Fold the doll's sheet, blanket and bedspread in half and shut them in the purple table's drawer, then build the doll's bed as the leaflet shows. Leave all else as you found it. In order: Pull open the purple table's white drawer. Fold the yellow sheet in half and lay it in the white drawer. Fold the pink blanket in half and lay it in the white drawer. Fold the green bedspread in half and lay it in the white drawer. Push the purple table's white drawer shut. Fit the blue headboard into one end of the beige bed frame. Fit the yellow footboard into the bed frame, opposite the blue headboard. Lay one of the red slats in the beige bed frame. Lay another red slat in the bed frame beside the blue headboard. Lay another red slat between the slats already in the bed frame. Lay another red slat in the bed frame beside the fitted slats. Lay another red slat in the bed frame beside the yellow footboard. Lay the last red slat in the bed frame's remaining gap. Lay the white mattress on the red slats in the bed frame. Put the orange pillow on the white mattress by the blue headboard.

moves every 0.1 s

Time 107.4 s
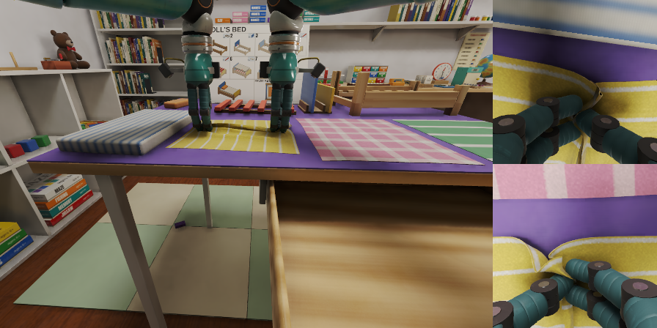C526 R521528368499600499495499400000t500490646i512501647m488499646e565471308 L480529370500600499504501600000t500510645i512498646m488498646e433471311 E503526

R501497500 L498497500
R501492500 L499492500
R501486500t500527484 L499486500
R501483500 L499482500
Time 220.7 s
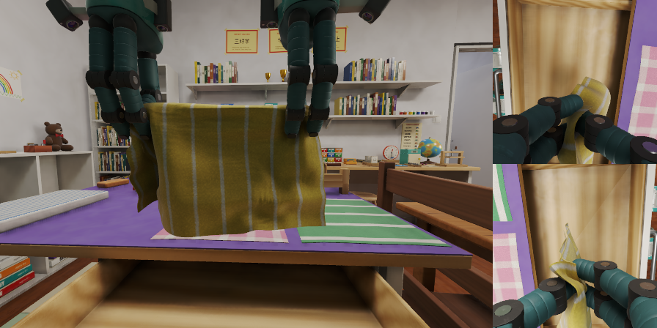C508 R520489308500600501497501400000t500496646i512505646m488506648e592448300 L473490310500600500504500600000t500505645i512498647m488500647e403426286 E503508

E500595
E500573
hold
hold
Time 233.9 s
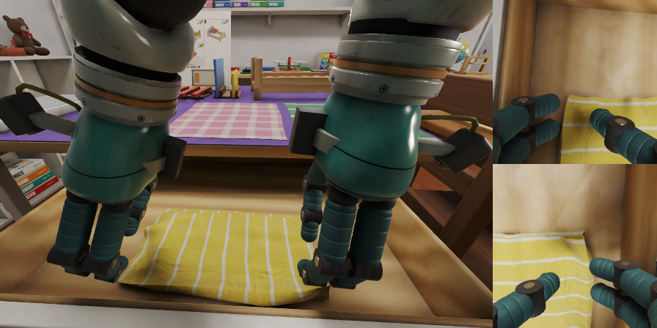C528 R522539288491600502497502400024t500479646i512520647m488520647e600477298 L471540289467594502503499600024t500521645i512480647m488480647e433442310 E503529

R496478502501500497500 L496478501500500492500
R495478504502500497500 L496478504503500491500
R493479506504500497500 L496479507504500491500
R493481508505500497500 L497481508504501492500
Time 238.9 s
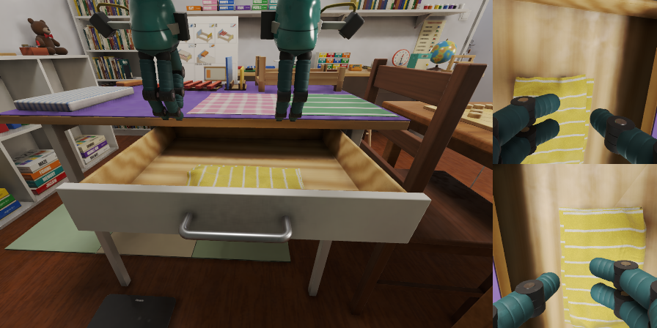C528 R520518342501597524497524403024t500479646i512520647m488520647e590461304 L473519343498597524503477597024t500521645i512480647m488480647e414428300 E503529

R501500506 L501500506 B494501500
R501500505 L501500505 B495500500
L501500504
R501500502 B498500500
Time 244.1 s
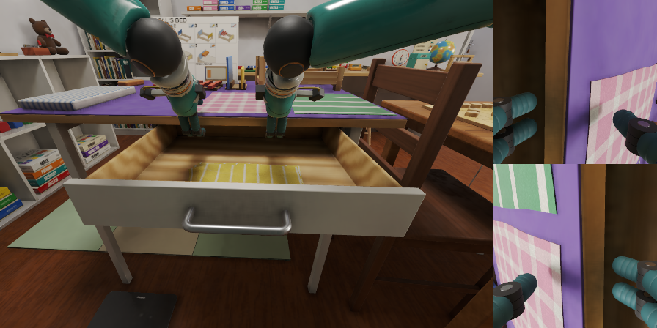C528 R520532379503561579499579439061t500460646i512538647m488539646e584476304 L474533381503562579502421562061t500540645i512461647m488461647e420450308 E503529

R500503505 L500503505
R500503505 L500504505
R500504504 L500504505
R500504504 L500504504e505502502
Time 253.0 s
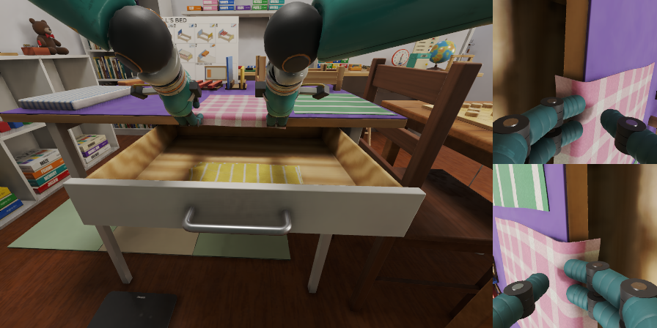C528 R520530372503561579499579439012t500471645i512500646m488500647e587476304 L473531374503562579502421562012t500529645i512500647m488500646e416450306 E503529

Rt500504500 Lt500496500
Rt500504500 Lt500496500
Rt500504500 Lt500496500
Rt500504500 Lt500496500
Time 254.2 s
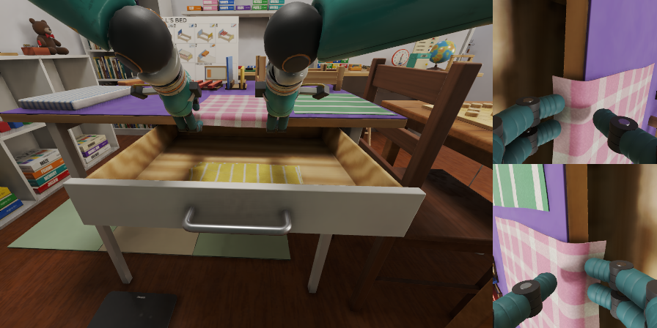C528 R520530372503561579499579439031t500473645i512521647m488521647e587476304 L473531374503562579502421562032t500527645i512479646m488477646e416450306 E503529

Ri500523500m500521500 Li500477500
R500501500 Li500487500
Lm500495500
Rm500503500
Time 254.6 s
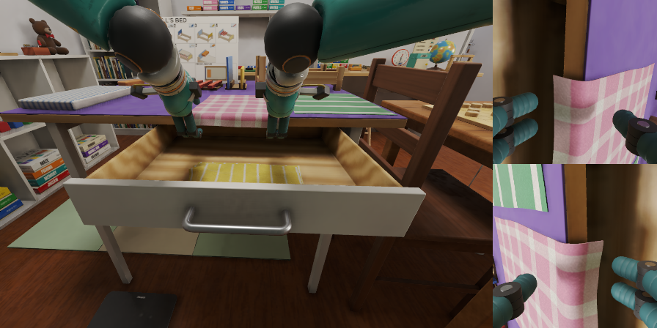C528 R520530372503561579499579439061t500460645i512539646m488538647e587476304 L473531374503562579502421562061t500540645i512462647m488462646e416450306 E503529

hold
R500500499 L500500499
Le504497501
R500500499 L500500499
R500500499 L501500499
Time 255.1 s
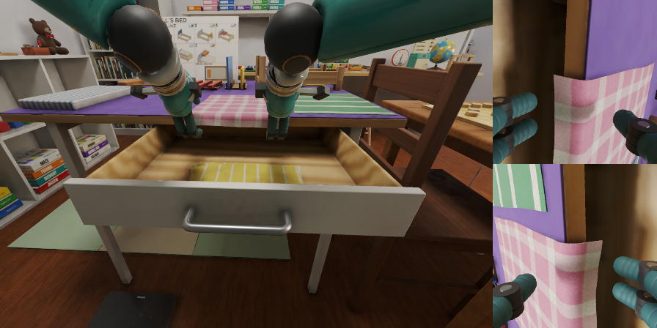C528 R520530371503561579499579439062t500460645i512539646m488539647e587476304 L473531373503562579502421562061t500540645i512462647m488461646e416449307 E503529

R500500498 L499501498
R500501498
L500500499500499501500
R500501499 L500500499
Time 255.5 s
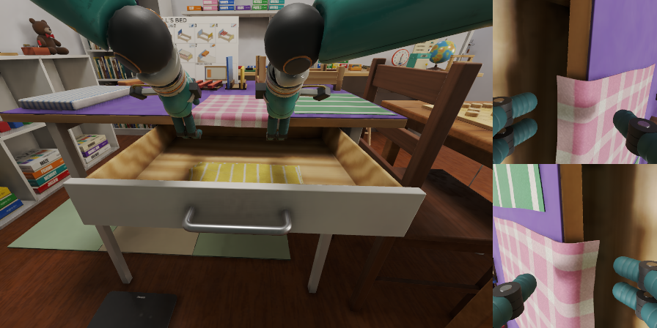C528 R520530371503561579499579439062t500460645i512539646m488539647e587476303 L473532373503562579502421562061t500540645i512462647m488461646e417449307 E503529

L500500499
R500500498 L500500499
R500500498500500501500 L500500498
hold
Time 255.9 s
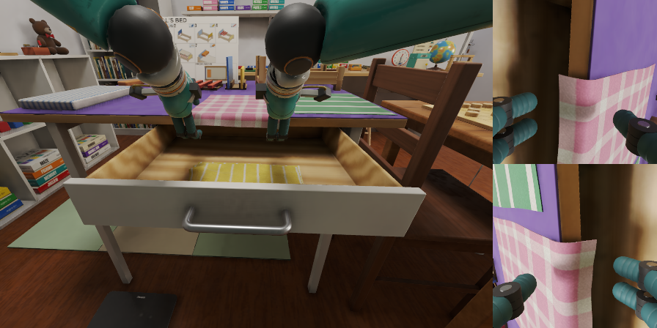C528 R520530370502561579498579439062t500460645i512539646m488539647e587476303 L473531372502562579502421562061t500540645i512462647m488461646e417449307 E503529

R500501499 L500501499
L500501499
R500501498
L500500499
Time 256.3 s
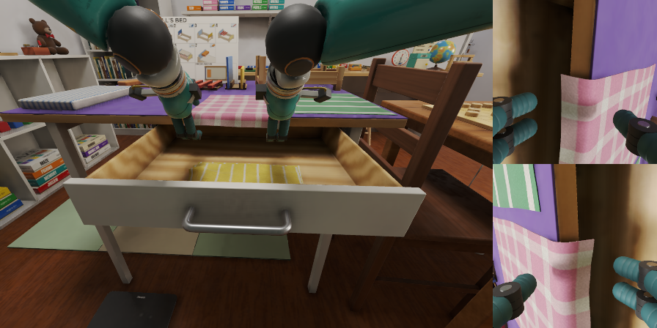C528 R520531369502561579498579439062t500460645i512539646m488539647e588476303 L473532372502562579502421562061t500540645i512462647m488461646e417449307 E503529

hold
hold
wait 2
R500502499 L500502500
R500503499 L500503500
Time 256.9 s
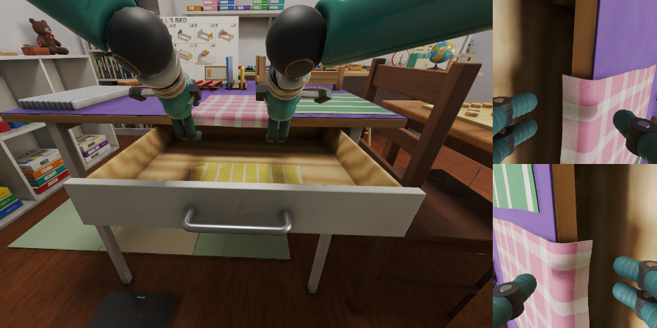C528 R520531369502561579498579439062t500460645i512539646m488539647e588477303 L473532372502562579502421562061t500540645i512462647m488461646e416449307 E503529

R500505500 L500505500
R500505500500501500500 L500505500
R500506500 L500506500
R500506500 L500505500
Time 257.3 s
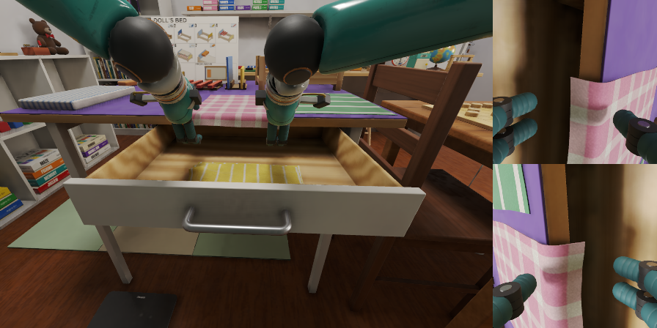C528 R520533369503561579497579439062t500460645i512539646m488539647e587478303 L473535372502562579502421562061t500540645i512462647m488461646e417451307 E503529

R500506500 L500505500
R500505500 L500506500
R500505500 L500507500
R500505500 L500506500
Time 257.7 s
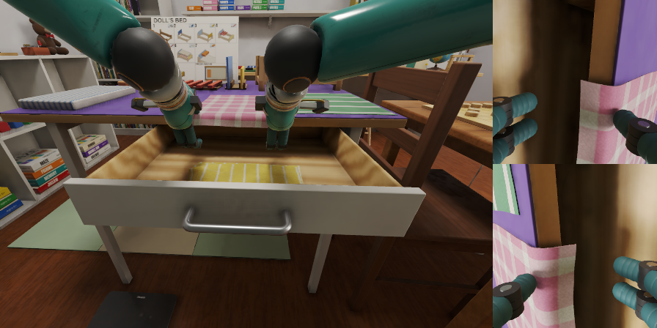C528 R520536369503561579497579439062t500460645i512539646m488539647e587479303 L473537372502562579502421562061t500540645i512462647m488461646e417453307 E503529

R500505500 L501504500
R500504500499500499500 L500504500
hold
R500499501500500500500 L500499500
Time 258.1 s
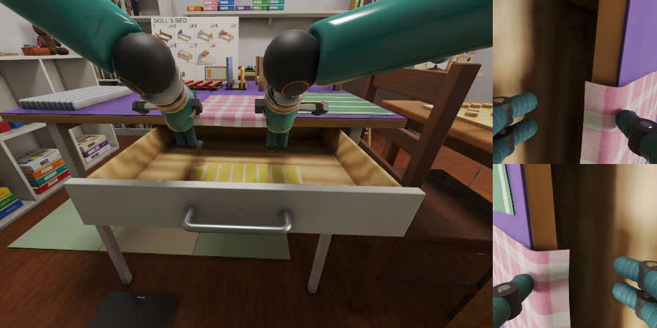C528 R520537369503562579498579438064t500458645i512539646m488539647e586480303 L473538372502561579502421561063t500542645i512462647m488461646e417454308 E503529

R500499501 Lt500498501
Rt500502500 L500500501t500497501
R500500500
Rt500502501
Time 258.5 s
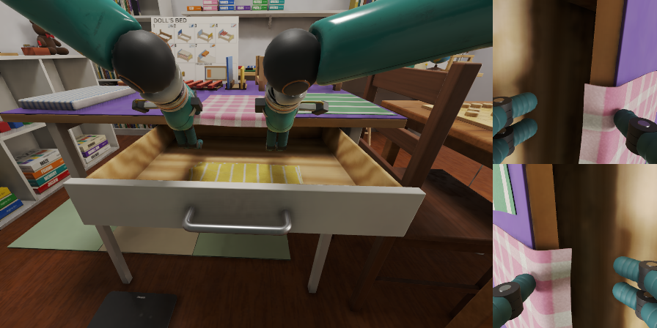C528 R520536369503561579498579439062t500459645i512539646m488539647e586480303 L473537372502561579502421561062t500541646i512462647m488461646e417454308 E503529

Lt500498500
hold
Rt500502500
R500501500499500500500 L499502500
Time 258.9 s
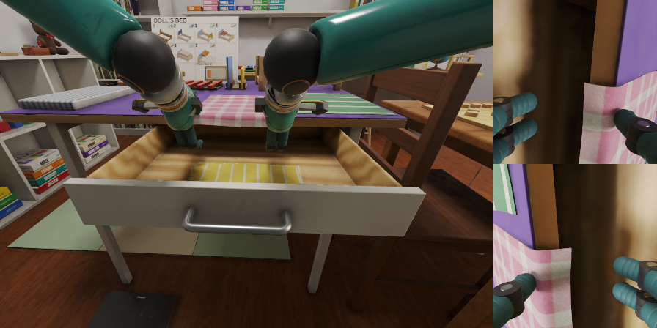C528 R520536369503561579498579439062t500460646i512539646m488539647e586480303 L473537372502561579502421561062t500541646i512462647m488461646e417454307 E503529

R500502500 Lt500498499
L500503500500500500500
Lt500497499
Rt500502499
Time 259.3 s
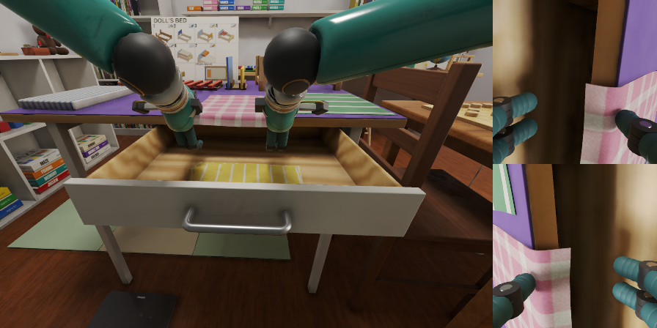C528 R520536369503562579498579438063t500459646i512539646m488539647e586480303 L473538372502561579502421561063t500542645i512462647m488461646e417454308 E503529

Lt500496500
Rt500503499
hold
Lt500495500
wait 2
R500499501 L499500501t500495500
R500497501t500504500 L500499501
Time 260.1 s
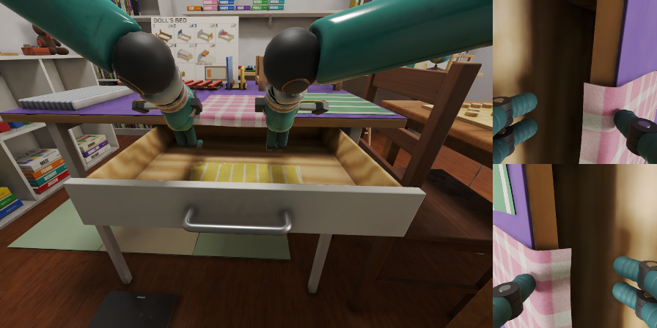C528 R520536369503562578498578438062t500460645i512539646m488539647e586480303 L473537372502561579502421561061t500540645i512462647m488461646e417454307 E503529

R500496502 L500497501499500500500t500495500
R500495502 L500496501
R500496501501499500500t500499500 L500497501499500499500
Rt500498500 Lt500501500
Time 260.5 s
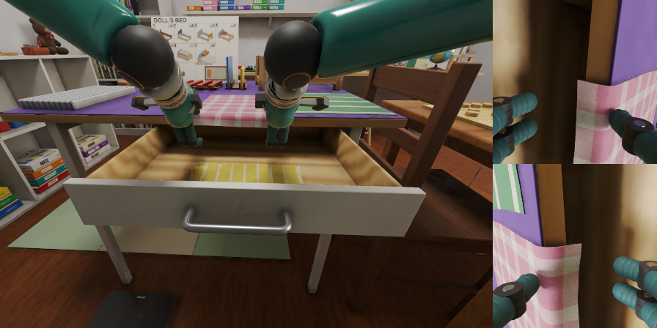C528 R520534370502561579498579439060t500462645i512539646m488539647e587479303 L473536372503562578501422562057t500536645i512462647m488461646e416453307 E503529

R500500500500500500500t500497500 Lt500503500
Lt500504500
hold
Rt500503500i500498500m500497500 Lt500497500i500503500m500502500
R500500502t500505500i500495500m500495500 L500499502t500495500i500505500m500505500
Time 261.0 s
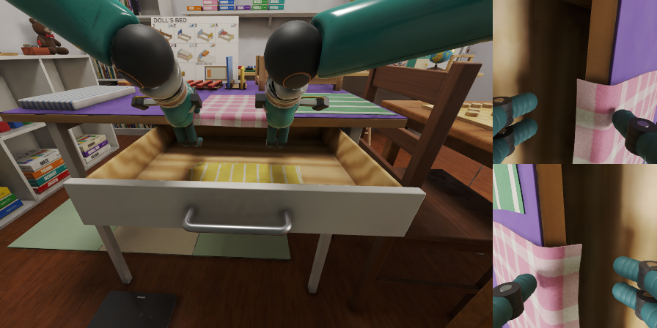C528 R520534370503562579498579438060t500461645i512538646m488538647e587479303 L473536372503562578501422562059t500538645i512463647m488462646e416453307 E503529

R500499504 L500499504
R500498506t500505500i500495500m500495500 L500498506t500495500i500505500m500505500
R501498507t500505500i500495500m500495500 L500498506t500495500i500505500m500505500
R501499508t500501500i500499500m500499500 L501498507500501501500t500495499i500504499
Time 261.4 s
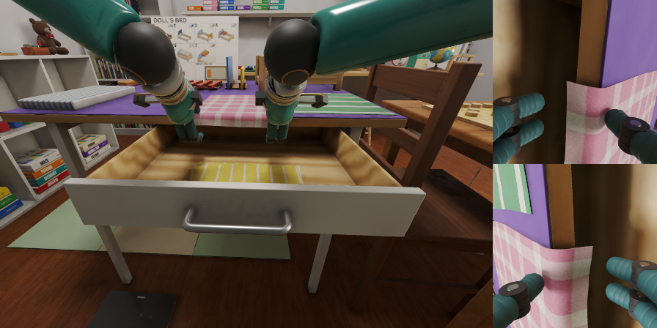C528 R520534373503562579498579438048t500467645i512533647m488532647e586478303 L473535375503562578501422562047t500532645i512468647m488468647e417453307 E503529

R500499508t500509499i500493499m500493499 L501498508t500499500i500502500m500501500
R500499507t500501500i500499500m500498500 L500498508t500494499i500505499m500505499
R500498507t500510498i500492499m500491499 L500498507t500500501i500501500m500501500
R500498507t500498501i500500501m500501501 L501498506
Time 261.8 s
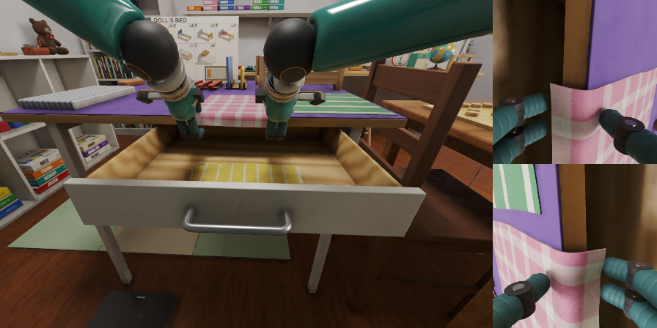C528 R520533375503562579498579438041t500471645i512530646m488529646e585478304 L473535377503562578503422562040t500529645i512472646m488471646e417452307 E503529

R500499506m500501500 L501498505501500500500i500498501e504497501
R500500503 L500499503
Rm500502500
Rt500499500
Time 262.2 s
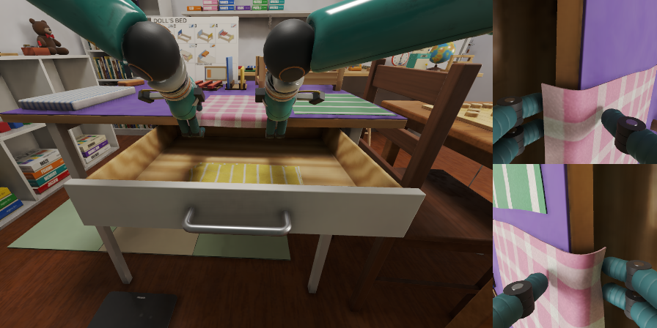C528 R520533377503562579498579438044t500469646i512529647m488530647e585478304 L474534379503561579503421561043t500530646i512470647m488470646e419452308 E503529

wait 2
R500499499 L500499500
R500498499 L500498499
R500496498 L500497499
R500495498 L499496499
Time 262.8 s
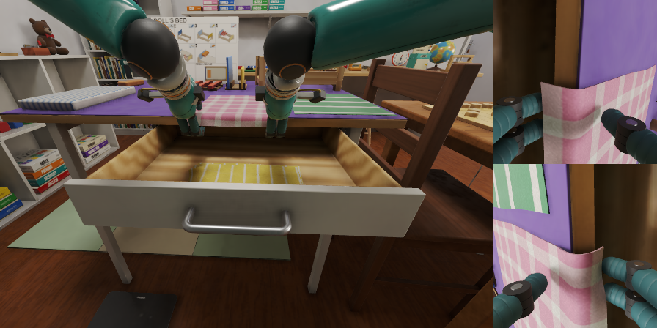C528 R520532376503562579498579438044t500469646i512529647m488530647e585477304 L474534379503561579503421561043t500530646i512470647m488470646e418452308 E503529

R500495499500500501500 L500495499
R500494500 L500494499
R500494500 L500494499
R500494500 L500494499
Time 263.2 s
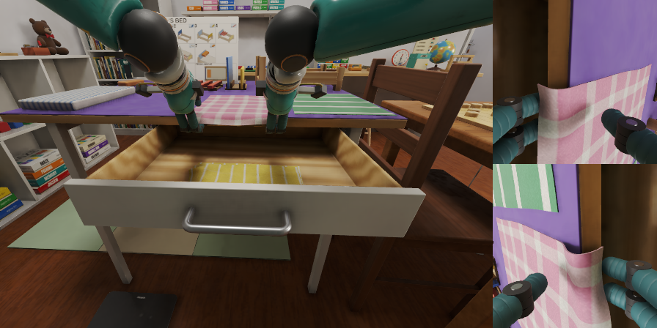C528 R520530376502562579497579438044t500469646i512529647m488530647e586476304 L473531378503561579503421561043t500530646i512470647m488470646e417450307 E503529

R500494499 L500494499499499500500
R500494499 L500494499
R500495499 L500495499500500500500
R500495498 L500495499
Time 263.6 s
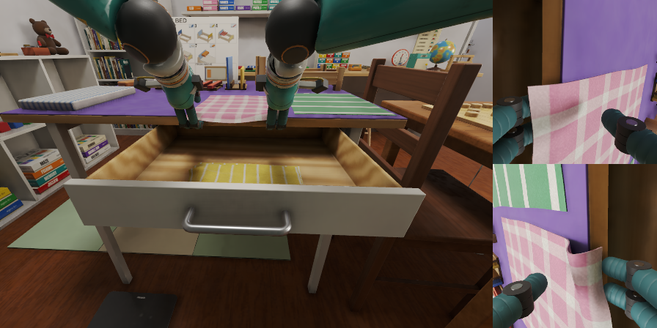C528 R520527376502562579497579438044t500469646i512529647m488530647e586475304 L473529378502562579502421562043t500530646i512470647m488470646e417448307 E503529

R500496498 L500496499
R500497499 L500497499
hold
L500499500
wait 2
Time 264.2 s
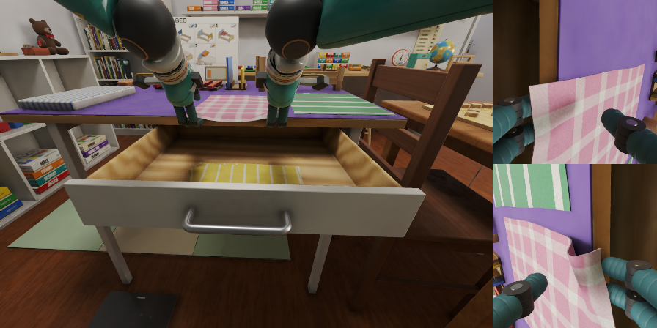C528 R520526375502562579497579438044t500469646i512529647m488530647e587474304 L473527377502562579502421562043t500530646i512470647m488470646e416448306 E503529

hold
R500500498
R500500496
R500501495
R500501495500501499500
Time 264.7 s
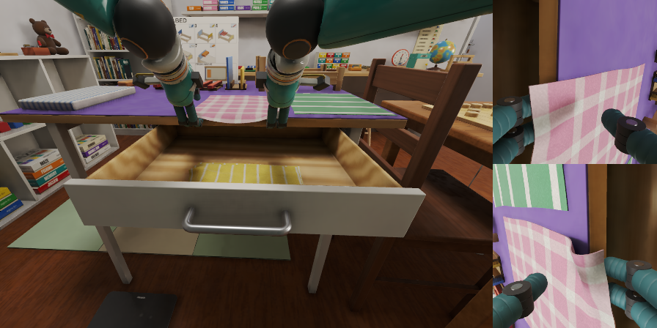C528 R520526374502562579498579438044t500469646i512529647m488530647e587474304 L473527377502562579502421562043t500530646i512470647m488470646e416448306 E503529

R500500495
R499500496
hold
hold
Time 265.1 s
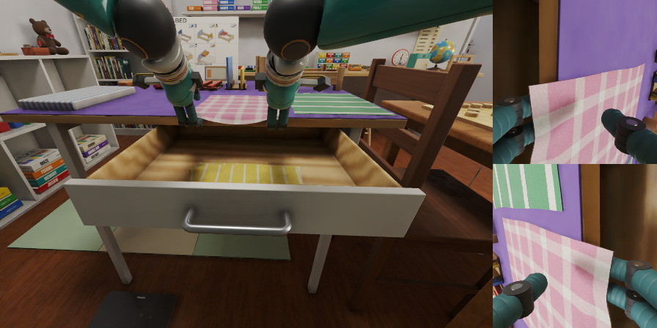C528 R520526372503562579498579438044t500469646i512529647m488530647e587474304 L473528377502562579502421562043t500530646i512470647m488470646e416448306 E503529

hold
R500500501
R500500503
R500499505500499500500
R500499506
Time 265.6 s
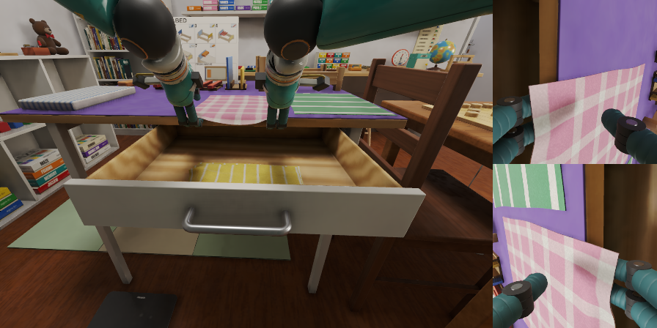C528 R520526374503562579498579438044t500469646i512529647m488530647e587474304 L473528377502562579502421562043t500530646i512470647m488470646e416448306 E503529

R501499505
R500500504
hold
R500500501
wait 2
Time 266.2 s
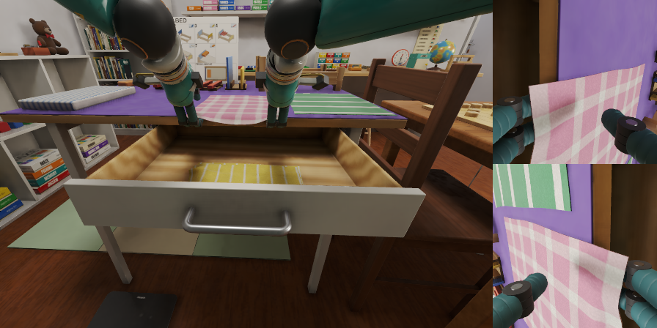C528 R520526375503562579498579438044t500469646i512529647m488530647e586474304 L473528377502562579502421562043t500530646i512470647m488470646e416448306 E503529

Rt500505500i500494500m500495500 Lt500494499i500506499m500505500
hold
Rt500505500i500494500m500495500 Lt500494500i500506500
Rt500505500i500494500m500495500 Lt500495500i500505500m500505500
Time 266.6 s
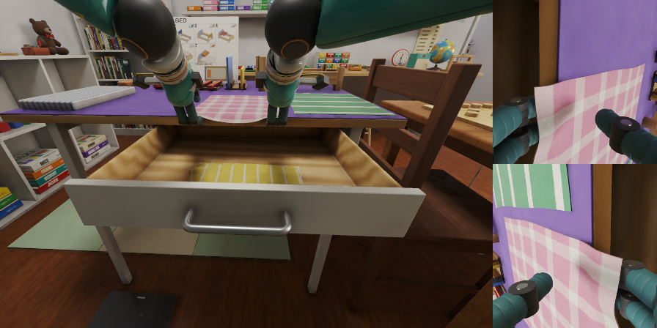C528 R520526375503562579498579438034t500474646i512524647m488525647e586474304 L473528377502562579502421562033t500525645i512475646m488475646e416448306 E503529

Rt500505500i500494500m500495500 Lt500496500i500504500m500505500
Rt500505500i500494500m500495500 Lt500495500i500505500
Rt500505500i500494500m500495500 Lt500495500i500505500m500505500
Rt500505500i500494500m500495500 Lt500495500i500505500m500505500
